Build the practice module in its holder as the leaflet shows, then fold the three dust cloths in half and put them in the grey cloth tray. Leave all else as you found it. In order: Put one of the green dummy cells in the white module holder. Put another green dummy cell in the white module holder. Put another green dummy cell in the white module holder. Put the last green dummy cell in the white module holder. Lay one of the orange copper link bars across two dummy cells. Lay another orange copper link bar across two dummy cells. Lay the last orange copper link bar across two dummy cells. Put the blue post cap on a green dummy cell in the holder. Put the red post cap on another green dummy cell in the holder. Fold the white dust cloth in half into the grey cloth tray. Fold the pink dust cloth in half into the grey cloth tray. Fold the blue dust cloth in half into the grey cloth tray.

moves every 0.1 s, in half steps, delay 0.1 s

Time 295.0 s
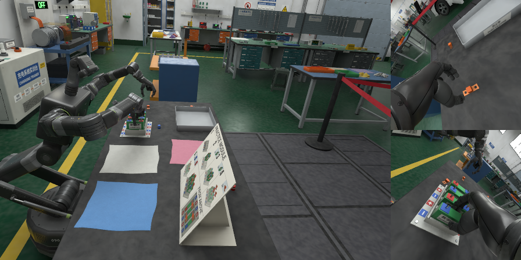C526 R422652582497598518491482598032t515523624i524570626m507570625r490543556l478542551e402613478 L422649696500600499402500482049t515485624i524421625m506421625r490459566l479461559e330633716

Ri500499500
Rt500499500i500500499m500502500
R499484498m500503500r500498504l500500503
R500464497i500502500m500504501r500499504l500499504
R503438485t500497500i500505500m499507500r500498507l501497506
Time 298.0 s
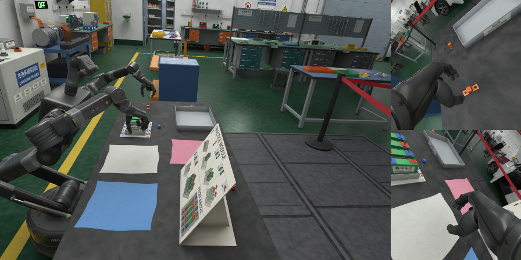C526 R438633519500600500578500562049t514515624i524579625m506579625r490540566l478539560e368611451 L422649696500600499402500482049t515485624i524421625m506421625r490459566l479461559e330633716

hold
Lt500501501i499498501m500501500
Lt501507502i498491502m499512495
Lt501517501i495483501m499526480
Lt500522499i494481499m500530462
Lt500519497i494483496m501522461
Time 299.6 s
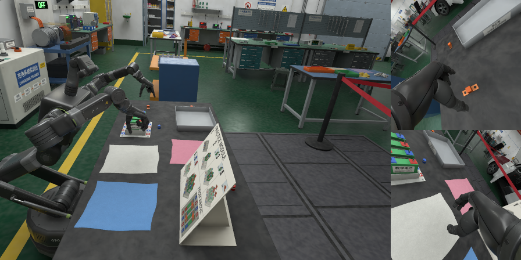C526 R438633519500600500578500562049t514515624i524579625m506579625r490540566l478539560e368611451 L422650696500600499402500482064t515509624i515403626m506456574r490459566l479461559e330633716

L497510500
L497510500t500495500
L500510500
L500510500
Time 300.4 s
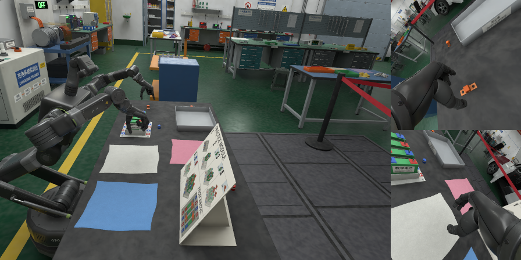C526 R438633519500600500578500562049t514515624i524579625m506579625r490540566l478539560e368611451 L422655696500600499402500482051t515498625i515406627m506456574r490459565l478461559e328634716

L499510498t500498499i500503498m500500501r500500501
L499510498t500497500l501500500
L497510500t500495500i500501498
L497510500t500490500i500505499
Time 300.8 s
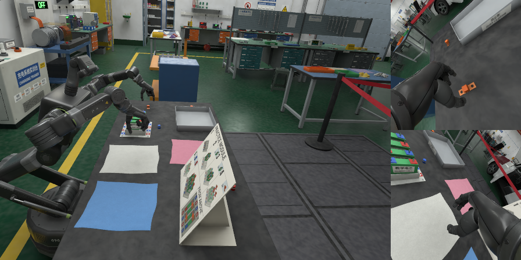C526 R438633519500600500578500562049t514515624i524579625m506579625r490540566l478539560e368611451 L422657696500600499402500482044t515493624i515411626m506456575r490460566l479461560e328635716

L499510498i500511500
L499510498t500497500i500511500
L499510498t500498500i500504500
L497512500502502499500t500501500i500501500
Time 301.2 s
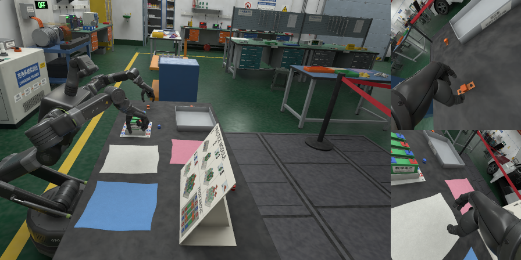C526 R438633519500600500578500562049t514515624i524579625m506579625r490540566l478539560e368611451 L422660696500600499402500482031t515484624i515420626m506456575r490460566l479461560e327635716

L499512498t500495499i500506499m500500498r500500499l500500499
L500510500t499500500i500502500m500500499r499500500l500500499
L500510500t500498500i500503500
L498510501t501490499i501509499m500500499r500500498l500500499
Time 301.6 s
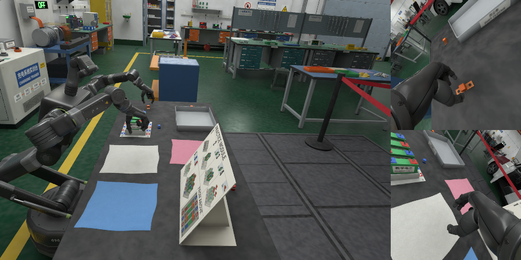C526 R438633519500600500578500562049t514515624i524579625m506579625r490540566l478539560e368611451 L422662696500600500401500483026t515482624i515425625m506456573r490460566l479461559e326636716

L497510500t500498500i500503500m500500501r501500500l500500501
L499510498t500501500i500499500l500500501
L499510498t499504501i499496501r500500501
L499512498
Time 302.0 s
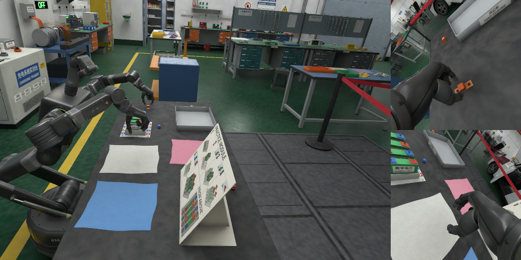C526 R438633519500600500578500562049t514515624i524579625m506579625r490540566l478539560e368611451 L422665696500600500402500483022t515479624i516428625m506457574r491460566l479461560e325636716

L497510500
L497510500
L499510498
L499512498t500499500i500501500
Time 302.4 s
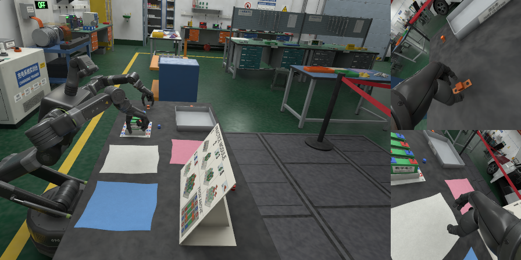C526 R438633519500600500578500562049t514515624i524579625m506579625r490540566l478539560e368611451 L422667696500600500402500483025t515480625i515426626m506456574r490460566l479461560e325637716

L499512498
L497508500
hold
hold
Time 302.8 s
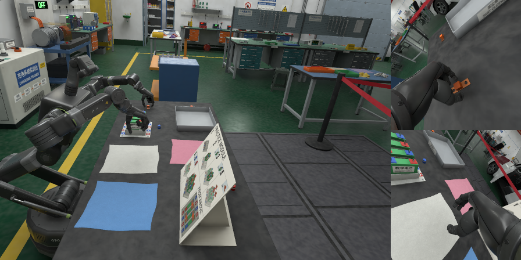C526 R438633519500600500578500562049t514515624i524579625m506579625r490540566l478539560e368611451 L422670696500600500402500483024t515480625i515426626m506456574r490460566l479461560e324637716

L499498498
hold
Lt500497500i500504500
Li500503499
Lt501493499i501507499m500500499r500500499l500500499
Lt500496500i500504500m499500500r500500501l501500500
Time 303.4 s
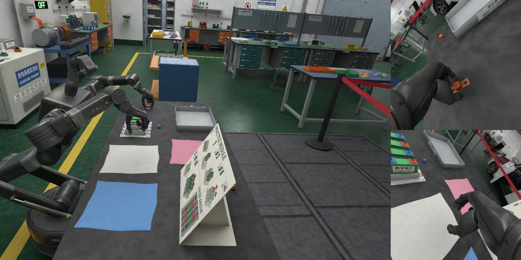C526 R438633519500600500578500562049t514515624i524579625m506579625r490540566l478539560e368611451 L422670696500600500402500483020t515478625i515429626m506457574r490460566l479461560e324637716

Lt500497499i500503500m500500499r499500500
Lt499500500i499500500m500500501r500500501
Lt500499500i500502500
Lt500497500i500504500
Lt500496500i500505500
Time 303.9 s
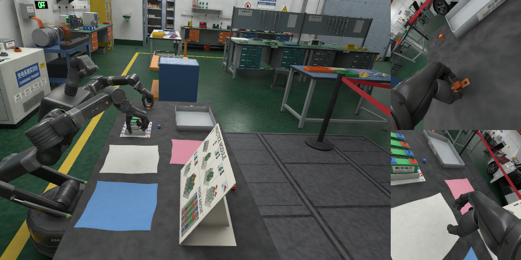C526 R438633519500600500578500562049t514515624i524579625m506579625r490540566l478539560e368611451 L422670696500600500402500483013t515473624i515433625m506457574r490460566l479461560e324637716

Lt500496500i500505500
Lt500496500i500505500
Lt500499500i500501500
Lt500497499i500504499m500500499r500500499l500500499
Lt500493498i501509497m500500497r500500497l500500498
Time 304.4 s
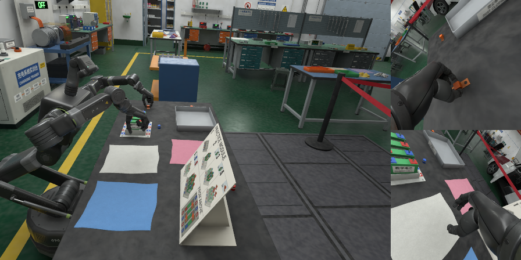C526 R438633519500600500578500562049t514515624i524579625m506579625r490540566l478539560e368611451 L422670696500600500402500483008t515470625i515437626m506457575r490460566l479461560e324637716

Lt501489497i502512496l500500497
Lm500500497r500500497
Lt501488497m500500497r500500497l501500497
Lm500500497r500500497
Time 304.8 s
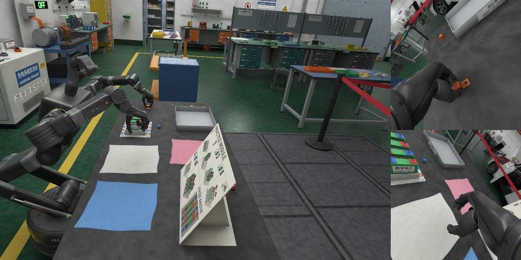C526 R438633519500600500578500562049t514515624i524579625m506579625r490540566l478539560e368611451 L422670696500600500402500483007t515469624i516439625m506456571r490460563l479461557e324637716

Lm500500497r500500497l501499498
Lm500500497r500500497l500500498
hold
Lm500500497r500499497l500500498
L498496501
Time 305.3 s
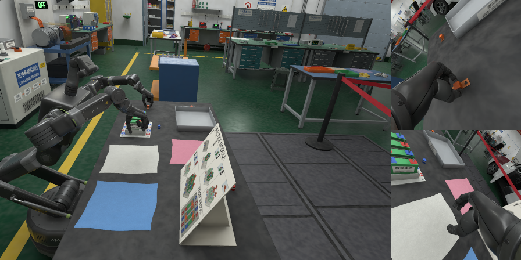C526 R438633519500600500578500562049t514515624i524579625m506579625r490540566l478539560e368611451 L422670696500600500402500483007t515469624i516439625m506456567r491460559l479461554e324637716

L500490500m500500497
L499486498r499499499l500499499
L499482498
L497482500m500499499r499499499l500499499
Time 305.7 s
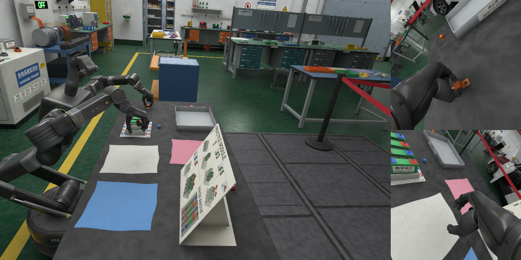C526 R438633519500600500578500562049t514515624i524579625m506579625r490540566l478539560e368611451 L422669696500600500402500483007t515469624i516439625m507456564r490459557l479460552e325637716

L497482500
L499486498
Lr500498499l500499500
hold
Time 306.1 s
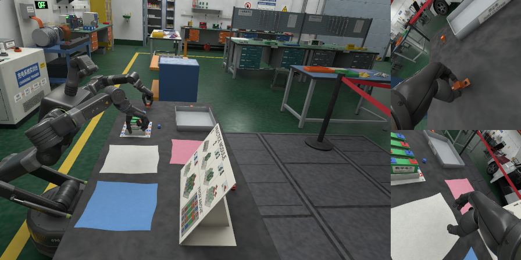C526 R438633519500600500578500562049t514515624i524579625m506579625r490540566l478539560e368611451 L422666696500600500402500483007t515469624i516439625m507455563r490458556l478459551e325637716

hold
L498480491
L498460481
L501438469
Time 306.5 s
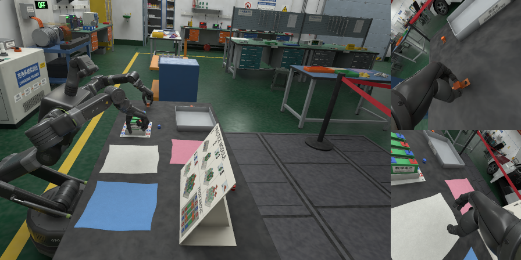C526 R438633519500600500578500562049t514515624i524579625m506579625r490540566l478539560e368611451 L422664696500600500402500483007t515469624i516439625m507455563r490457556l478458551e325636716

L501426462
L501418456
L502416453
L503422448
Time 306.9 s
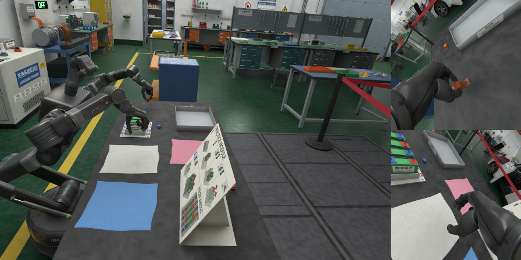C526 R438633519500600500578500562049t514515624i524579625m506579625r490540566l478539560e368611451 L423651688501600500402501483007t515469624i516439625m507455563r490457556l478458551e331632716

L502428440e548456491
L502444428e549450488
L503458419501500502500
L505478411
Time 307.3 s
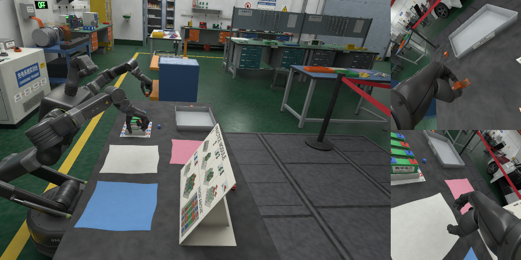C526 R438633519500600500578500562049t514515624i524579625m506579625r490540566l478539560e368611451 L424639677500600500402500483007t515469624i516439625m507455563r490457556l478458551e340625715

L505490408
L504496406502502499500
L505498408e553456474
L505498408e557454469
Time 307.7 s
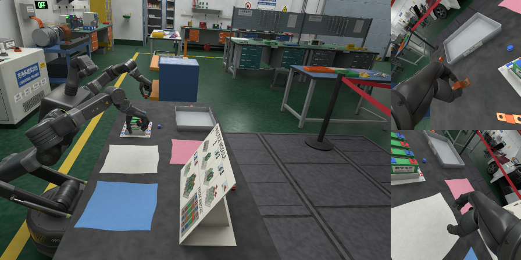C526 R438633519500600500578500562049t514515624i524579625m506579625r490540566l478539560e368611451 L425637659500600502401500483007t515469624i516439625m507455563r490457556l478458551e350617711

L505498408502500499500e561450461
L504496406e563452457
L505498408e565454450
L505498408500502500500e561452445
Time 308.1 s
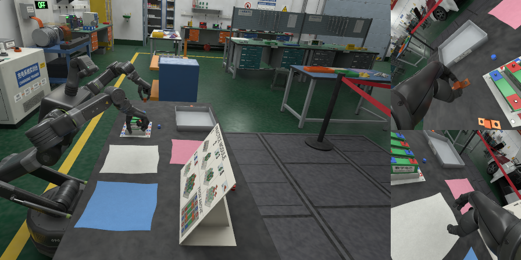C526 R438633519500600500578500562049t514515624i524579625m506579625r490540566l478539560e368611451 L426637642501600503401501483007t515469624i516439625m507455563r490457556l478458551e361607705

L503498409e562458442
L503498409503502500500e563458434
R498498501 L505500411e560462431
L505506418502500499500
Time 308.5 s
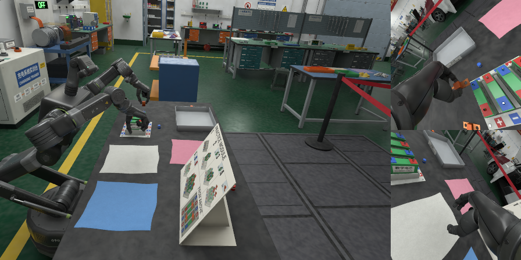C526 R438633519500600500578500562049t514515624i524579625m506579625r490540566l478539560e368611451 L427637624500600504401501484007t515469624i516439625m507455563r490457556l478458551e373599694

L503512432
L501522459
L499524483t502488496i501510497
L497518500
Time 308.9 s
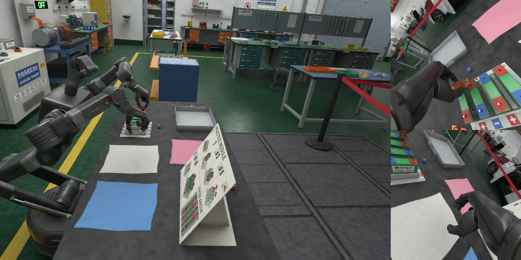C526 R438633519500600500578500562049t514515624i524579625m506579625r490540566l478539560e368611451 L428640612501600505401501484007t515469624i516439625m507455563r490457556l478458551e381595684

L497506502
hold
hold
hold
hold
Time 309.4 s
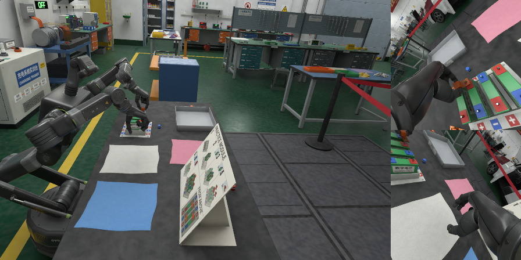C526 R438633519500600500578500562049t514515624i524579625m506579625r490540566l478539560e368611451 L428642612501600504401501484007t516468624i515438625m507455563r490457556l478458551e382595683

L498500504
hold
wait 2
L498498501501500502500
L498500501503502508500
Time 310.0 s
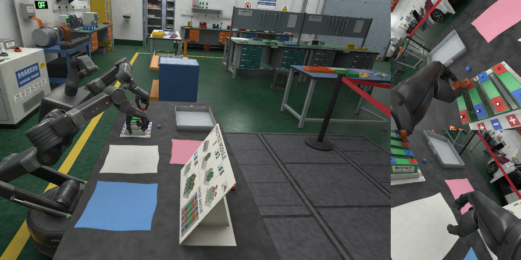C526 R438633519500600500578500562049t514515624i524579625m506579625r490540566l478539560e368611451 L428642613501600504401501484007t516468624i515438625m507455563r490457556l478458551e382596684

L498502501508506514500
L498504501507506512500
L498504501
L498504501501500502500t501489497i502511497
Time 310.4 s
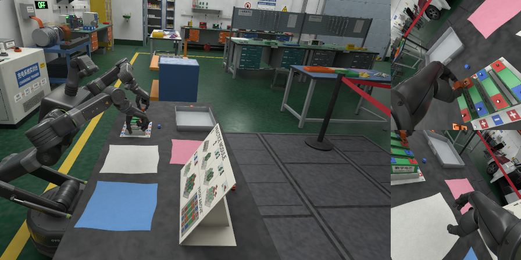C526 R438633519500600500578500562049t514515624i524579625m506579625r490540566l478539560e368611451 L428643613494599508401495487007t516468624i515438625m507455563r490457556l478458551e383596682

L498504501
L498504501
L497506502
L497506502
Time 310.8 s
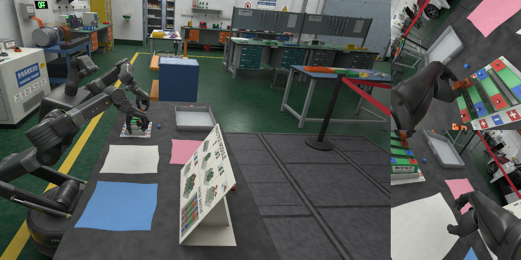C526 R438633519500600500578500562049t514515624i524579625m506579625r490540566l478539560e368611451 L428644613493599509401495487007t516468624i516438626m507455563r490457556l478458551e384596682

L497506502
L498504501
L498504501
L498504501
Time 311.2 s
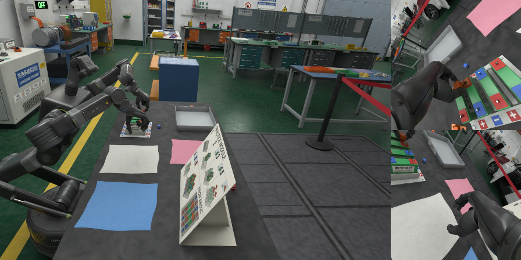C526 R438633519500600500578500562049t514515624i524579625m506579625r490540566l478539560e368611451 L428646613494599509401495487007t516468624i516438626m507455563r490457556l478458551e384597682

L497504502
hold
hold
L498500501t500492498i501509497
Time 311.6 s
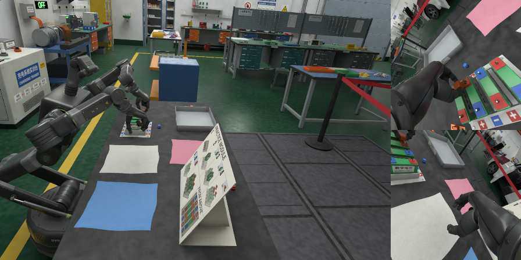C526 R438633519500600500578500562049t514515624i524579625m506579625r490540566l478539560e368611451 L428646613494599509401495487007t516468624i516438626m507455563r490457556l478458551e384597682

Lt500497499i500503499
Lt500501500i500499500
Lt500501500i500498500
Lt500501500i500498500
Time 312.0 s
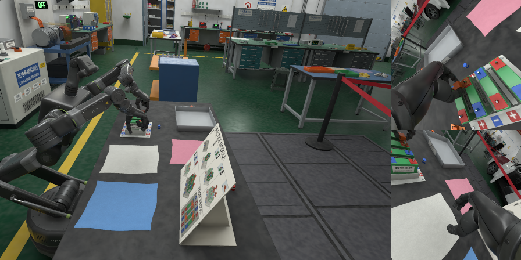C526 R438633519500600500578500562049t514515624i524579625m506579625r490540566l478539560e368611451 L428647613494599509401495487009t516470624i516437626m507455563r490457556l478458551e385597682

Lt500502500i500498500
Lt500503500i500497500
Li500497500m500500501
Lm500501505r500501502l500500503
Lm500500506r500502506l501502505
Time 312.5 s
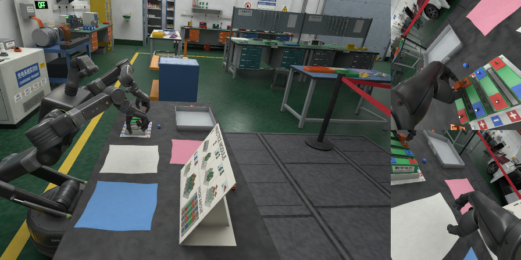C526 R438633519500600500578500562049t514515624i524579625m506579625r490540566l478539560e368611451 L428647613493599509401495487014t515473624i516433625m507455563r490457556l478458551e385597682

Lt500503500i500497500m500500506r500502504l501503504
Lt500505500i500496500r500502506l501502504
Lr500501505l500501504
Lm500500502l500500503
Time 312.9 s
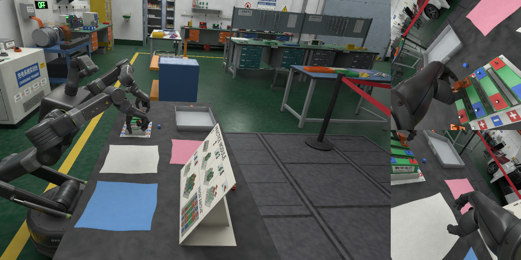C526 R438633519500600500578500562049t514515624i524579625m506579625r490540566l478539560e368611451 L428647613493599509401495487018t515475624i516430626m507456570r490459561l478461556e385597682

Lm500501504r500500502
Lr500500501
Lr500500501
hold
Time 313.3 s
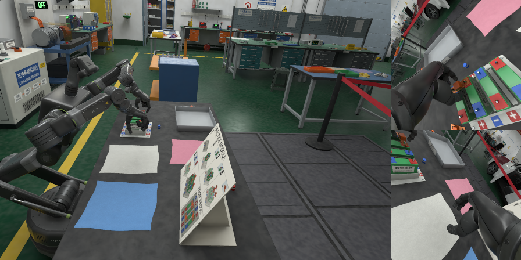C526 R438633519500600500578500562049t514515624i524579625m506579625r490540566l478539560e368611451 L428647613494599509401495487020t515478624i516428626m507457574r490460565l478461559e385597682

hold
L497480502
L495464506498500501500t500501500i500499500e487484500
L487452515490504497500
L479456529480506493500t500502500
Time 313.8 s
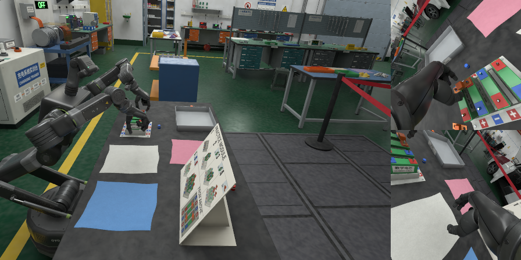C526 R438633519500600500578500562049t514515624i524579625m506579625r490540566l478539560e368611451 L428643613493599508401494487021t515478624i516428626m507457574r490460566l478461559e384596682

L465464547470510490500
L457474559466512488500i500499500
L449488565467516493500
L449500565470520498500
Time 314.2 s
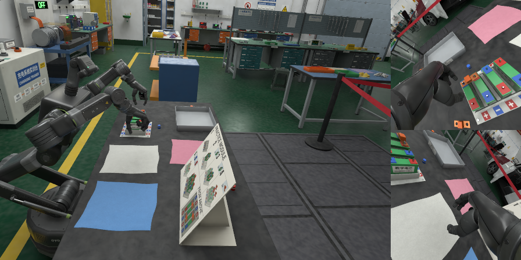C526 R438633519500600500578500562049t514515624i524579625m506579625r490540566l478539560e368611451 L422637621500599489400499494023t515480624i516427626m507457574r490460566l478461559e372601696

L447510566477522503500
L446514567481522502500t500501500
L443516567483522501500
L443516567481522502500i500499500
